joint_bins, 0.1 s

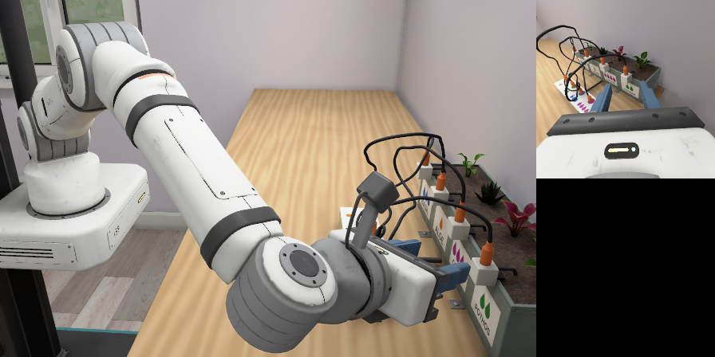R joints 49 59 57 76 84 64, 692 -391 178, 72 64 -26, 67 -74 2, 50. Torso joints 382. Base. Camera 544 -823 464, -7 91 -41, 100 8 0

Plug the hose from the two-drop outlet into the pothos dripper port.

131 127 128 127 130 128 116 128 128 128 128
